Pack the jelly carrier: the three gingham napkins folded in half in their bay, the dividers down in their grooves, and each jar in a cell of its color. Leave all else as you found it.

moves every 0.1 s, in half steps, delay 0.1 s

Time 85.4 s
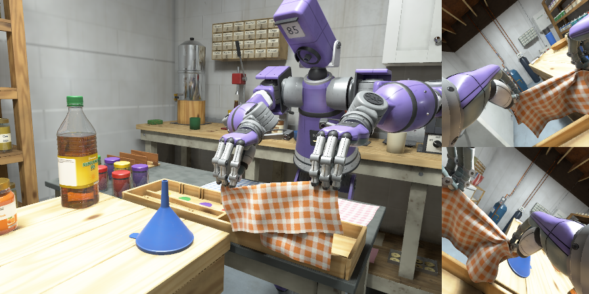C511 R503552405477587456459450424000t515544622i522556625m504555623r488551620e511533519 L542543383469587461554550568000t517451621i521439625m504445624r487444622e637506450

R519512528 L524510532
R517512526 L522512532
R515514524 L520514530e529502505
R515512522 L517516526
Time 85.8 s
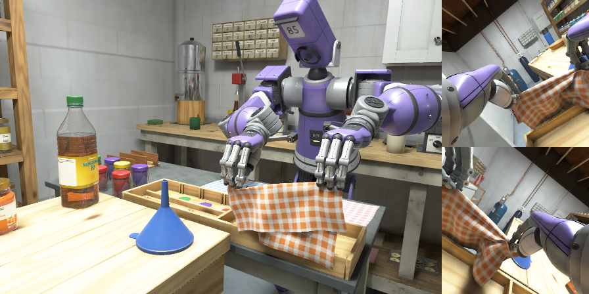C511 R507554411477587456459450424000t515544622i522556625m504555623r488551620e508537523 L546546389469587461554550568000t517451621i521439625m504445624r487444622e644508451

R515514522 L517516524
R512514521 L519518526
R512516521 L519518526
R512516519 L517520526
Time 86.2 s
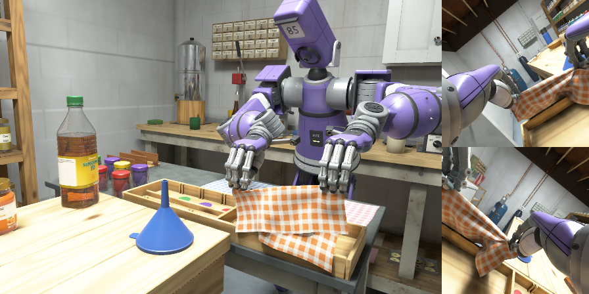C511 R510557415477587456459450424000t515544622i522556625m504555623r488551620e507541526 L550549394469587461554550568000t517451621i521439625m504445624r487444622e649510452

R512516519 L515520524
R512518519 L517522524
R512516519 L517522522
R512516519 L517524522
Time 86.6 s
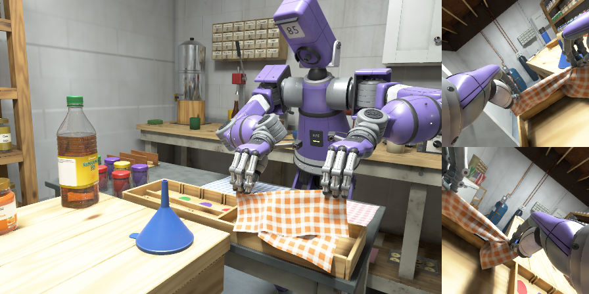C511 R512560419477587456459450424000t515544622i522556625m504555623r488551620e507545529 L553553399469587461554550568000t517451621i521439625m504445624r487444622e653512454

R512516519e495510513 L515522522
R508514513e495506509 L512518519
R505512509 L510512513
L505508507
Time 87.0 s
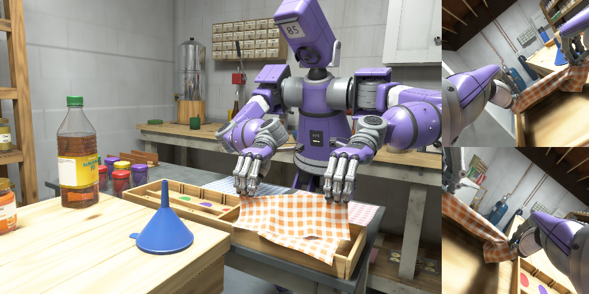C511 R514563422477587456459450424000t515544622i522556625m504555623r488551620e506547531 L555557403469587461554550568000t517451621i521439625m504445624r487444622e656514455

hold
hold
hold
hold
R504482504502500500500 L502480500502500500500
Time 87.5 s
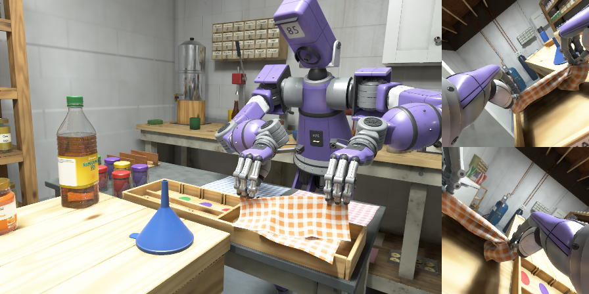C511 R514563422477587456459450424000t515544622i522556625m504555623r488551620e506547531 L555557404469587461554550568000t517451621i521439625m504445624r487444622e656514455

R509462507504500500500 L502458500504500498500e502470498
R512444513506500497500 L504436504506500495500e508456499
R514436519507500495500 L507426507505500493500e504456500
R515436524509500495500 L509434511507500493500e506462501
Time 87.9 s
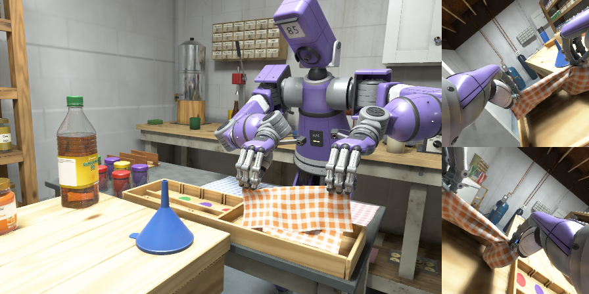C511 R516555424478588458458453422000t515544622i522556625m504555623r488551620e504543530 L556548404471588463555547569000t517451621i521439625m504445624r487444622e657507455

R517442526509500495500 L510446515507500495500e508468503
R516450532509500495500 L508460521507500495500
R513452541508500497500 L505468530507500493500
R506460554508500497500 L499480544507500493500
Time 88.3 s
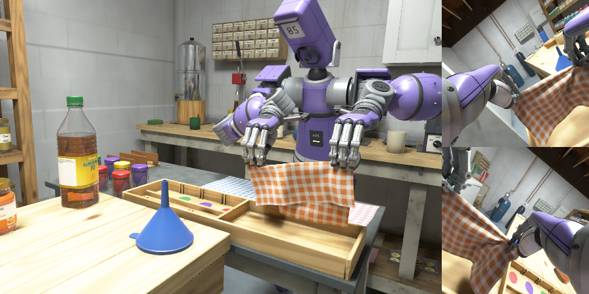C511 R520543431481591464457459419000t515544622i522556625m504555623r488551620e503538528 L558538408474591468556541572000t517451621i521439625m504445624r487444622e659502455

R499462563507500495500 L494482555507500495500
R492466569509500495500 L489486566507500495500
R488472572509500495500e469490526 L486488568507500493500
R484480572509500495500e467492530 L484492568507500493500
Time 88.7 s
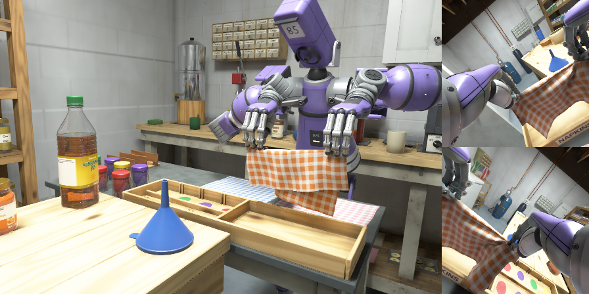C511 R519536444484594469456465417000t515544622i522556625m504555623r488551620e497537533 L557535420478594472558535574000t517451621i521439625m504445624r487444622e657499455

R482488571509502495500e470496534 L483496566507500493500
R482496569510502497500 L481498565507500495500
R479500567508500497500 L479498565507500495500
R477504565507500495500 L477502563507500495500e461486490
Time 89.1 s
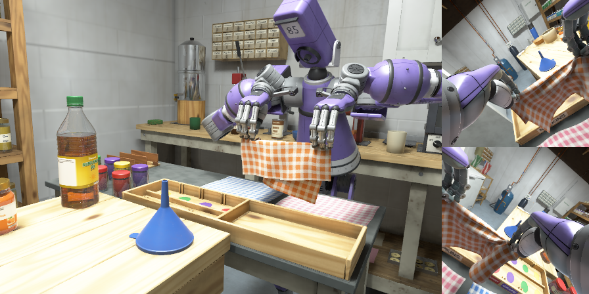C511 R516534458486596474455470416000t515544622i522556625m504555623r488551620e491537540 L553534434482596477559529575000t517451621i521439625m504445624r487444622e651497453

R473502565507500495500 L473502565505500493500e452484489
R473504563508500497500 L473504565505500493500e450484490
R469504564508500497500 L469504566506500495500e441484493
R469506564509500495500e471494560 L469506566507500495500
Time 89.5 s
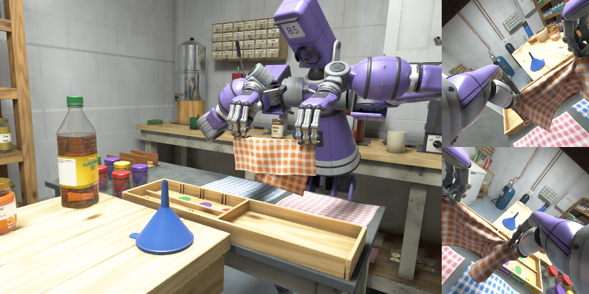C511 R510535472489597478454475414000t515544622i522556625m504555623r488551620e486539550 L548534447486597481560524576000t517451621i521439625m504445624r487444622e641494451

R467502564507500495500e462476571 L465502566507500495500
R465506566507500495500e464480575 L465508566507500495500
R463504567508500497500e472486574 L463504567506500495500
R463506565508500497500e480492573 L463504565506500495500
